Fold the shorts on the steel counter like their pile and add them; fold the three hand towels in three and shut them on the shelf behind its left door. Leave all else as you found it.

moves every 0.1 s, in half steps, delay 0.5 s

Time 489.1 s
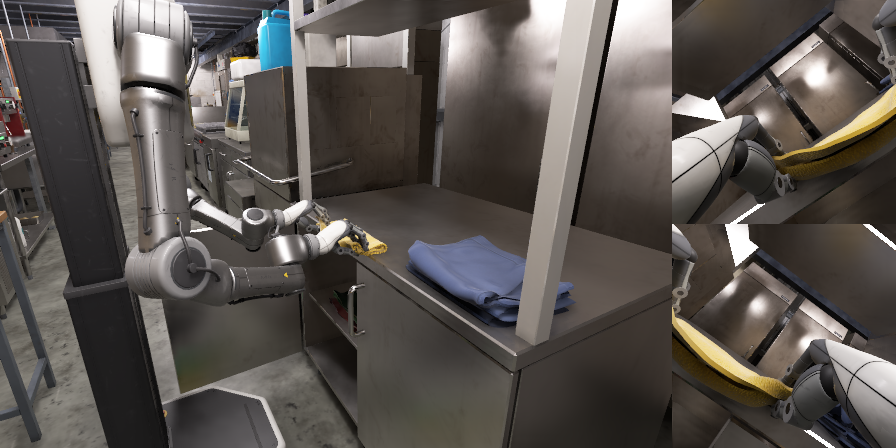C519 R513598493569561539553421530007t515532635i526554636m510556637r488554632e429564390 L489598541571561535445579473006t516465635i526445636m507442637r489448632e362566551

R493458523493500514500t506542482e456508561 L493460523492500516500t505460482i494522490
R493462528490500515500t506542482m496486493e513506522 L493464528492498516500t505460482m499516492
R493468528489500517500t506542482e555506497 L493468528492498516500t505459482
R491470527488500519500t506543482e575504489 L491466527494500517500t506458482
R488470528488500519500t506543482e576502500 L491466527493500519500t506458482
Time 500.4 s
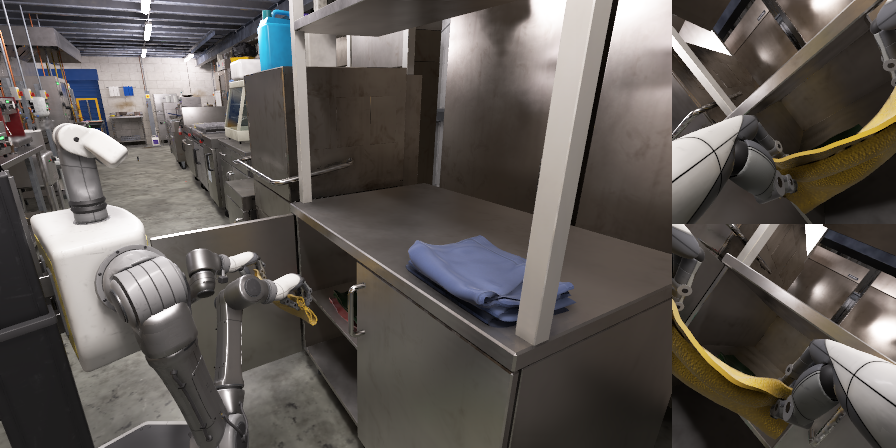C519 R469648504535586536559449563007t515532636i526554636m504556637r488553632e432674405 L432648542537586535438551441004t516467635i525447635m502446636r489449631e330672516

R499538499t506543481e501540501 L500538500t506458481e501540501
R499538499t506543481e500540500 L500538500t506458481e503540500
R499538499t506543481e500540500 L499538499t506458481e501540499
R499538499t506543481e500540500 L499538499t506458481e501540499
R499536499t506543481e500540503 L499538499t506458481e501540501
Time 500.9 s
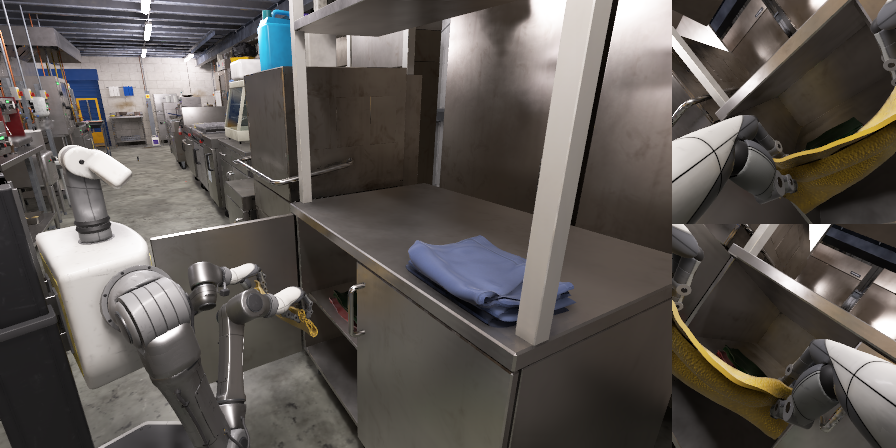C519 R469659504535586536559449563007t515532636i526554636m504556637r488553632e432685405 L432659542537586535438551441004t516467635i525447635m502446636r489449631e330683516

R500534500t506543481e503540506 L499534499t506458481e506540503
R500528500t506543481e506540511 L500526500t506458481e511540505
R499520499t506543481e503530508 L500520500t506458481e510530504
R499514499t506543481e502518504 L499514499t506458481e503518500
R499506499t506543481e500508500 L499506499t506458481e500508497
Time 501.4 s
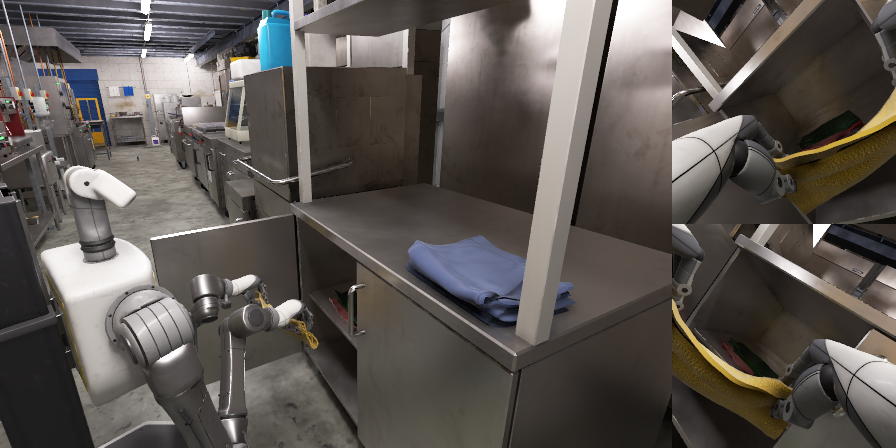C519 R469670504536586536559449563007t515532636i526554636m504556637r488553632e432696404 L432670542537586535438551441004t516467635i525447635m502446636r489449631e330694516

Rt506543481 Lt506458481
Rt506543481 Lt506458481
Rt506543481 Lt506458481
Rt506543481 Lt506458481
Rt506543481 Lt506458481
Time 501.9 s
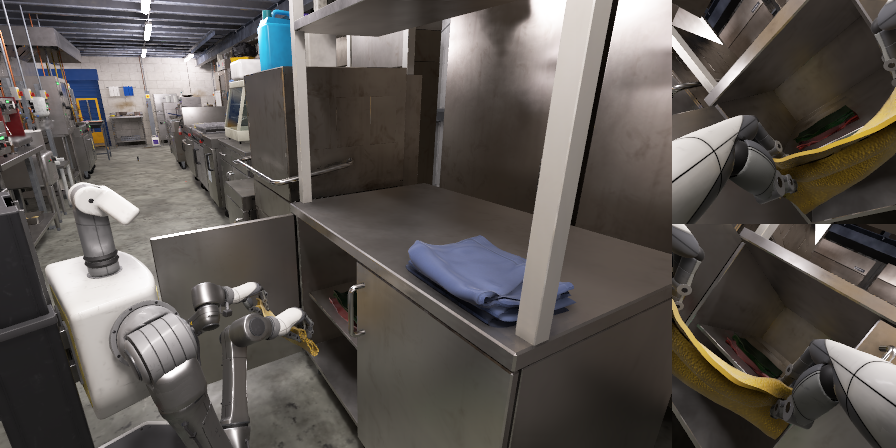C519 R469676504536586536559449563007t515532636i526554636m504556637r488553632e433705406 L432676542537586535438551441004t516467635i525447635m502446636r489449631e332702517

Rt506543481 Lt506458481
R512496508t506543481e527494504 L513496510t506458481
R535492527501500499500t506543481e564484514 L535492527501500499500t506458481
R552490541501502499500t506543481e569480527 L552490541t506458481
R556488545t506543481e552480533 L556488548501500499500t506458481
R555484544504502498500t506543481e539482534 L556486548t506458481
R555484544t506543481 L555486547503502497500t506458481
R555486544t506543481 L555486547t506458481
